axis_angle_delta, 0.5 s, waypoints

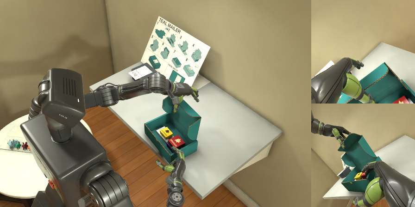R 405 -70 877, 8 98 -16, 98 -5 18, 75, tips 15 2 124, 24 91 125, 6 92 125, -9 40 66, -22 39 59. L 575 -3 1036, 17 -2 -98, -97 17 -17, 96, tips 15 9 124, 24 -102 125, 6 -103 125, -10 -40 66, -21 -39 59. Base. Camera -168 -710 2047, 45 55 -70, 77 -64 -1

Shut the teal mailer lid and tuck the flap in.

right position: -0.1 -0.1 -0.7; rotation: 0.00 1.00 -0.04 1.8; gripper: 7.3; thumb: 0.0 0.0 0.0; index: 0.0 0.0 0.1; middle: -0.6 -0.3 0.0; ring: 0.0 0.0 0.0; little: 0.0 0.0 0.0
left position: -1.0 -0.7 -2.2; rotation: 0.17 0.92 -0.36 14.0; gripper: 9.6; thumb: 0.0 0.1 0.0; index: 0.0 0.0 0.0; middle: 0.0 0.0 0.0; ring: 0.0 0.0 0.0; little: 0.0 0.0 0.0
base: 0.0 0.0 0.0
